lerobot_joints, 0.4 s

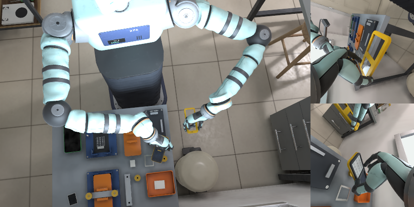R joints 96 30 -94 93 65 -52 48, 529 59 85, 28 -17 -95, 46 89 -2, 27, tips 13 13 91, 13 67 92, 5 38 52. L joints 45 76 -52 115 102 -40 -56, 474 216 74, 49 -4 -87, 8 100 0, 28, tips 13 -12 104, 13 -68 105, 5 -38 52. Torso joints 232. Camera 621 18 1179, -25 5 -97, 18 98 0
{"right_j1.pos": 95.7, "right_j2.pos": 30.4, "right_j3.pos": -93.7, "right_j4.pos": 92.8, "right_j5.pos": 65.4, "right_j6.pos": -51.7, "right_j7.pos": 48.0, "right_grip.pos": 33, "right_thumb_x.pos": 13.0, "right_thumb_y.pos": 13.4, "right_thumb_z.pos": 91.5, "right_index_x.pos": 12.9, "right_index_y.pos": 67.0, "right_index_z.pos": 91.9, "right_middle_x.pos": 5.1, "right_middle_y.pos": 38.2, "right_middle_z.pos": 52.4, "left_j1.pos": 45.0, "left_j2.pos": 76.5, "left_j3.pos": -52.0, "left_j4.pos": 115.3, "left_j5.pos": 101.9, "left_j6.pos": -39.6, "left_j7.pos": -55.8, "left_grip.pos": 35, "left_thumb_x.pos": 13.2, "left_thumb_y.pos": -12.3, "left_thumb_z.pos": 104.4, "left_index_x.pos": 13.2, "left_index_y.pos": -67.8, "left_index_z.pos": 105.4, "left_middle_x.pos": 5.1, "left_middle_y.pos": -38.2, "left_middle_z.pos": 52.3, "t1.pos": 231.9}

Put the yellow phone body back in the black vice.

{"right_j1.pos": 89.8, "right_j2.pos": 33.1, "right_j3.pos": -95.9, "right_j4.pos": 111.9, "right_j5.pos": 41.5, "right_j6.pos": -58.0, "right_j7.pos": 48.6, "right_grip.pos": 14, "right_thumb_x.pos": 13.9, "right_thumb_y.pos": 26.6, "right_thumb_z.pos": 87.4, "right_index_x.pos": 15.9, "right_index_y.pos": 52.0, "right_index_z.pos": 86.0, "right_middle_x.pos": 5.1, "right_middle_y.pos": 38.2, "right_middle_z.pos": 52.4, "left_j1.pos": 45.0, "left_j2.pos": 76.5, "left_j3.pos": -52.0, "left_j4.pos": 115.2, "left_j5.pos": 101.9, "left_j6.pos": -39.6, "left_j7.pos": -55.8, "left_grip.pos": 17, "left_thumb_x.pos": 14.3, "left_thumb_y.pos": -34.3, "left_thumb_z.pos": 99.4, "left_index_x.pos": 15.1, "left_index_y.pos": -45.4, "left_index_z.pos": 101.1, "left_middle_x.pos": 5.1, "left_middle_y.pos": -38.0, "left_middle_z.pos": 51.7, "t1.pos": 231.8}
